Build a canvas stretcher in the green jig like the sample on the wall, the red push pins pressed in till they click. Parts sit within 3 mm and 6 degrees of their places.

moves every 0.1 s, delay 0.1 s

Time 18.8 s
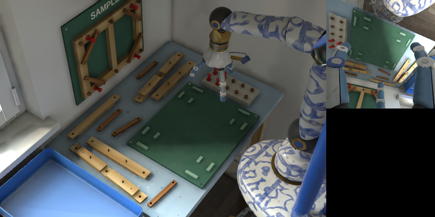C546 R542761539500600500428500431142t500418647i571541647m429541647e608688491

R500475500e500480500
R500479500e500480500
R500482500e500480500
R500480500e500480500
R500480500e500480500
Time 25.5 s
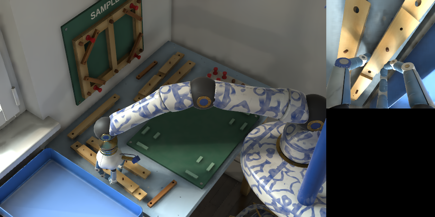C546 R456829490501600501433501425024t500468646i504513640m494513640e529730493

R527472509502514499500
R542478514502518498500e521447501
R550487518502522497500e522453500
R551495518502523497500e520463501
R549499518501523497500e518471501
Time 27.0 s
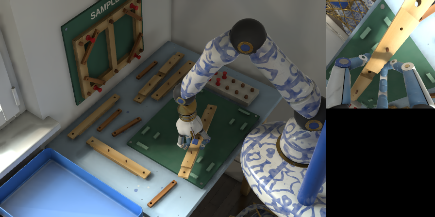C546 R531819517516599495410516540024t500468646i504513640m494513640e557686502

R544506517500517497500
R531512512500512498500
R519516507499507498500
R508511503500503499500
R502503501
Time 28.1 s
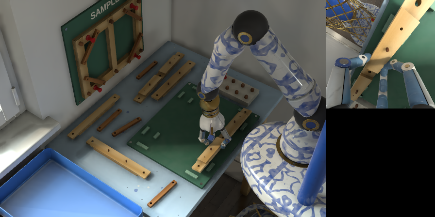C546 R546825522517598491420519557024t500468646i504513640m494513640e558687509

R499510501
R500507500
R501503501
hold
R501501501501500500500
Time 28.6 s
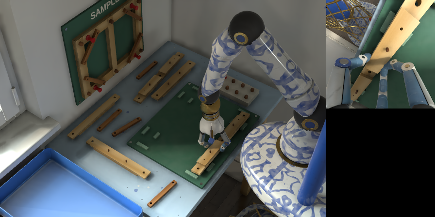C546 R546830523515599491419517557024t500468646i504513640m494513640e556690512

R500503500502500499500
R499502500
R498500501
R498500501501500501500
R499500501502500503500
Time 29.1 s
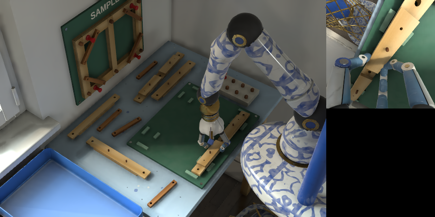C546 R546830523515599493420517557024t500467646i504513640m494513640e555690511

R500501500504500506500
R501502500505500508500
R501502499504500506500
R501502499503500503500
hold
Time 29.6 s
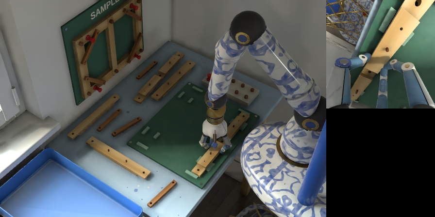C546 R546831523506600499418505557024t500467646i504513640m494513640e557689511

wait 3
Rt500532486i480483482m521481481
Rt500511497i493493495m508493495
Rt500499500i500500501m500500501
Rt500499500i501500500m499500500
Rt500498500i501501500m499501500
Rt500499499i501501499m499501499
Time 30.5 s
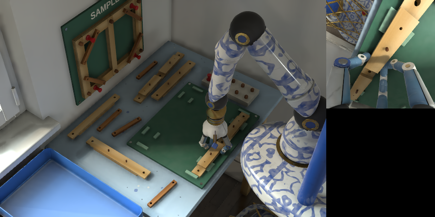C546 R546832523505600500418504558029t500464646i506514641m492514642e556689510

Rt500495500i508503501m493503501
Rt500488500i521509504m480508504
Rt500486501i527507506m474508505
Rt500491501i524506505m477506504
Rt500498500i517503502
Rt500503500i515504502m492501501
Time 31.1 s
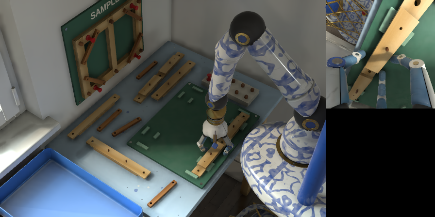C546 R546831523505600500418504558066t500451647i528520645m467522646e557689510

R500500500t500504500i514503502m496500500
R500493500t500504500i513503502
R500485500i511503501
R500478500i501500500
R500477500i495499500
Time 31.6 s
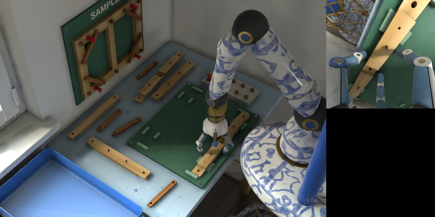C546 R546828523505600500418504558076t500455647i544523647m462522647e559686509

R500485500
hold
hold
hold
hold
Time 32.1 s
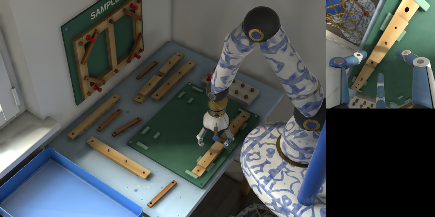C546 R546821523505600500418504558073t500456647i539523647m462522647e564681505

B505503504
B514507511
B524512518
B531517523
B536520527
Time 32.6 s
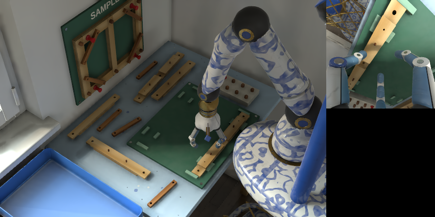C546 R534821522505600500416504553073t500456647i539523647m462522647e552681505

B538520529
B537520529
B533518526
B527515521
B519510515
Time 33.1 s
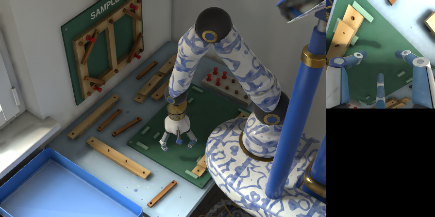C546 R509822519505600501411504544073t500456647i539523647m462522647e529681504

B510505508
hold
hold
hold
hold
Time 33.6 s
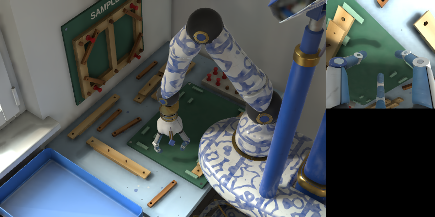C546 R506821518505600501410504543073t500456647i539523647m462522647e526681504

R498496513t500503500i497498499m503498500
R495492528t500505500i495497499m504498500
R493494542500501500500m504498500
R490497552500502501500t500510498i488493497m512493497
R489499558500502501500t500501500i499499500m501499500
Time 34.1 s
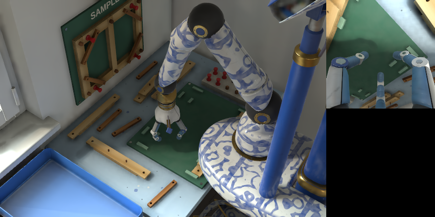C546 R503819535505600501411504545061t500461646i533519646m467519646e528682513

R490499560500502501500
R490500561
R489500561501502501500
R489500561501503501500
R489500559
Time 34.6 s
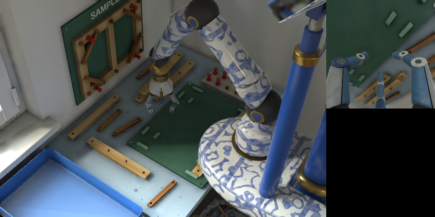C546 R497819569504600500412503548062t500461647i534519646m466519646e526691531

R489500561501502502500
R489500560501502502500
R489500559500502502500
R489501559500502501500
R490506554501502501500
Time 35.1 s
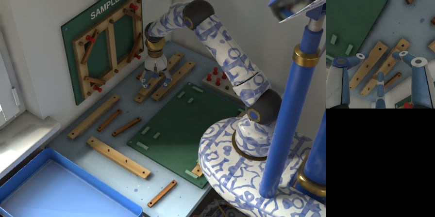C546 R492819599502600499414502551062t500461647i534519646m466519646e526702545

R491511544
R494517529501501501500
R497520516
R498513505
R499505501501500501500
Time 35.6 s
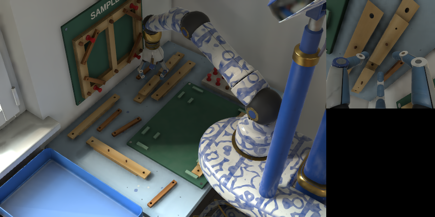C546 R490827617502600499415502552062t500461647i534519646m466519646e525721557

hold
hold
R500509499
R500517499
R500517499
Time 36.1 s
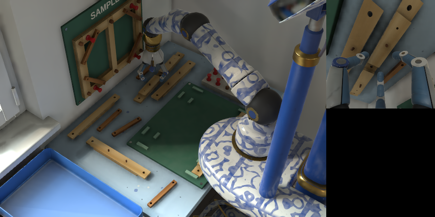C546 R489832617501600500415501552062t500461647i534519646m466519646e524724558

R500512499t500503500i498499500m502499500
Rt500505500i496498500m504498500
R500501500t500505500
Rt500505500i496498500m504498500
Rt500505500i496498500m504498500
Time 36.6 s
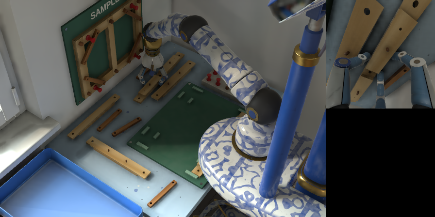C546 R489835617501600500415501552054t500466647i530517646m469518646e524726559

Rt500505500m504498500
Rt500499500i496498500m504498500
Ri496497500m499500500
Rt500499499m499500500
Ri496497500
Rt500509498i492495497m510494497
Rt500525491i474484486m529483486
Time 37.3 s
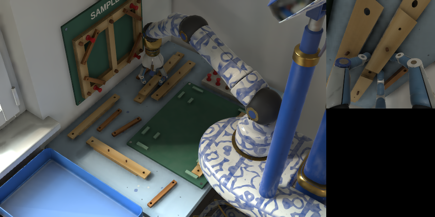C546 R489835616501600500415501552049t500466647i526516647m471517647e524726559

Rt500537481i462477471m541476471
Rt500540477i464475469m537475470
Rt500544474i475474477m523475479
Rt500541477i477476477m522477478
hold
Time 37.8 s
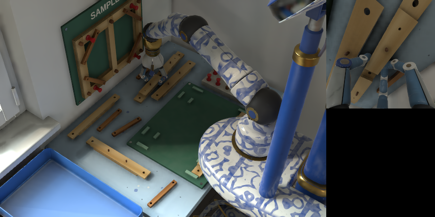C546 R489835617501600500415501552025t500468646i505514639m495514639e524726559

hold
R500493500
R501486499
R501479493500501499500
R502475483m522476477
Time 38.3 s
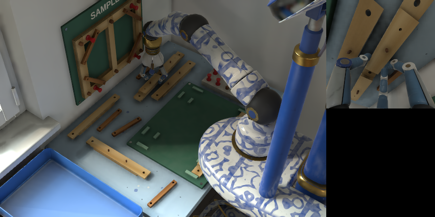C546 R490831616501600500415501553025t500469646i505514640m495514639e524721557

R504478465499501497500
R507484450497502495500
R508490441497502494500
R508494438497502494500
R508495438496502494500e492477466
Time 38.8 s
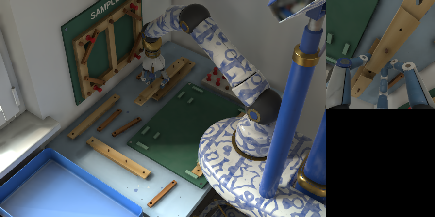C546 R492822595507600498417507555025t500468646i505514640m495514639e523706545

R509496439496502494500
R508499443497502494500
R507504451497502495500i477476475
R505511465
R503515478498501498500
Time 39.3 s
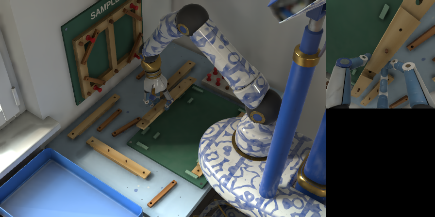C546 R496821564516598492420517558025t500468646i505514640m495514639e520696529

R502510490
R501503497
hold
hold
R499505500503500498500
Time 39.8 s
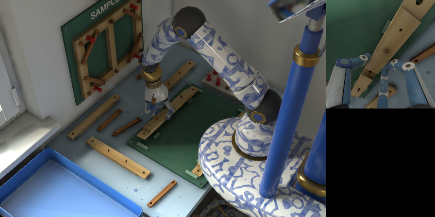C546 R498826558517598490421520558025t500468646i505514640m495514639e518697528

R498510500505499497500
R498510499
R500507500501500499500
R502503501
R502501501
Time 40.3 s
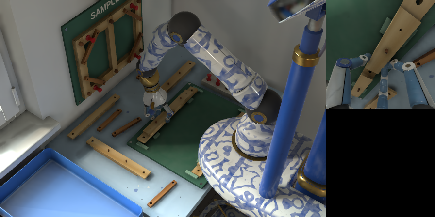C546 R497830558520598495421520558025t500468646i505514640m495514639e514700526

R501502501501500500500
R500503500502500499500
R499502500
R498500501
R498499501501500501500
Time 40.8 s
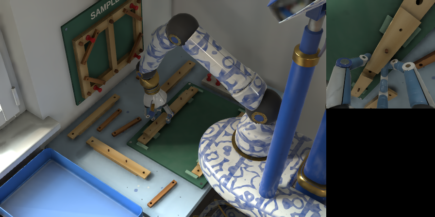C546 R497831558521598496421519559025t500468646i505514640m495514639e513701526

R499499500502500503500
R500500499504500506500
R501502499505500507500
R501503499504500506500
R500502499503500503500
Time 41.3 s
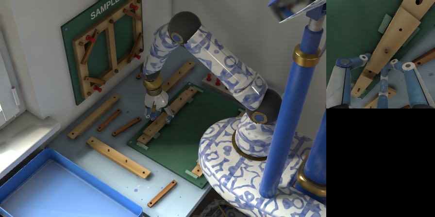C546 R497831558514599501420510559025t500468646i505514640m495514639e515699525

R500501500
hold
R500501500500500500500
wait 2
R500500500
Ri476478476m522478477
Rt500530486i485483487m514484488
Rt500507497i508497502m491497503
Rt500489500i529509506m471509507
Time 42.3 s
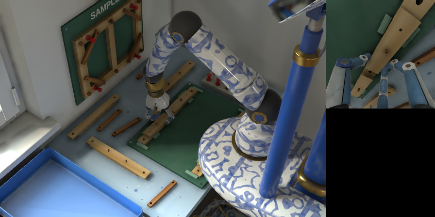C546 R497832558511599504420506560025t500468646i505514640m495514639e515698524

Rt500487500i532511506m468510507
Rt500486501i533512505m468511505
Rt500493500i529511503m484504501
R500502500t500499500i528509502m494500500
R500501499i526508502m500498500
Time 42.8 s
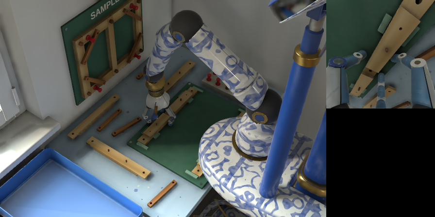C546 R497831558511599504420506560068t500454647i529520644m461524647e516697524

R500495499i524508502
R499488500t500502500i507502503m502499500
R494482506500500501500t500508500i490497501m507496500
R488481513500500502500t500510500i488497500m509495500
R479487524501499503500t500505500i489496500m504498500
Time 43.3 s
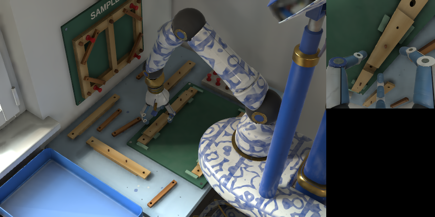C546 R496826559510599504420505560078t500457646i548525647m462522647e518694523

R470494533501499505500t500505500i490495500m505498500
R466500539501500506500i490494500m503498500
R465503541502500507500t500504499i496498499m506497499
R464504541502500508500t500517495i482490494m521488492
R464504541502500508500t500500501i496498500m501500500
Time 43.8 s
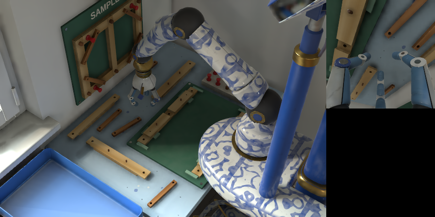C546 R480823577501600506419497559055t500466646i533519647m470517647e517701532

R468505536502500507500t500506499i489494498m508495498
R472505531502500505500t500491503i505503503m490506504
R479508524501500504500m493504502
R486510516501500503500t500494501
R493506507
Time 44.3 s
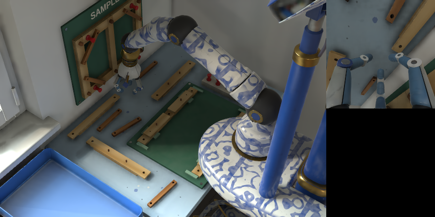C546 R463827597491599508420488559048t500468647i528516647m473516646e514717544

R498502502
hold
hold
R500506500
R500511500500500501500
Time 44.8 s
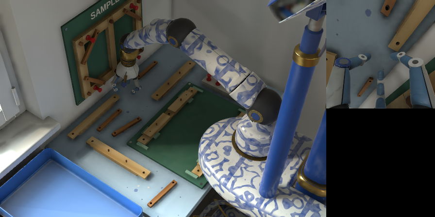C546 R462828598490599509420487559052t500466646i530517647m471517647e513718544

R501510500
R501505500
R499501499
R498500497
R495500493
